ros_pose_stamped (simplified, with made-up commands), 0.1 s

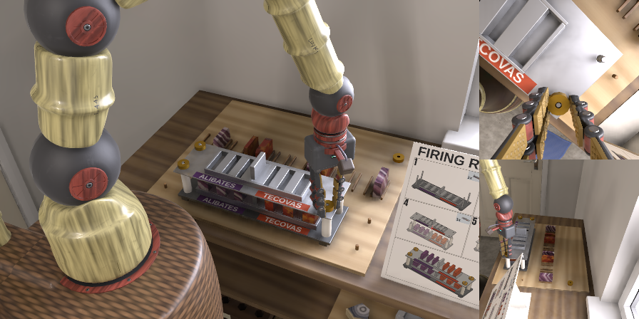R 427 -262 131, 0 0 -100, 69 -73 0, 27. Base. Camera -388 -516 956, 67 38 -63, 44 -90 -8
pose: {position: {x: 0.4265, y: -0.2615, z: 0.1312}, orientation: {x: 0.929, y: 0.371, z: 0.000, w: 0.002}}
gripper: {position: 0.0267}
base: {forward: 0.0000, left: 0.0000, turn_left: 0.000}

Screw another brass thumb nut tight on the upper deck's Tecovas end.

pose: {position: {x: 0.4266, y: -0.2618, z: 0.1306}, orientation: {x: 0.991, y: 0.135, z: -0.001, w: 0.001}}
gripper: {position: 0.0000}
base: {forward: 0.0002, left: -0.0001, turn_left: 0.000}
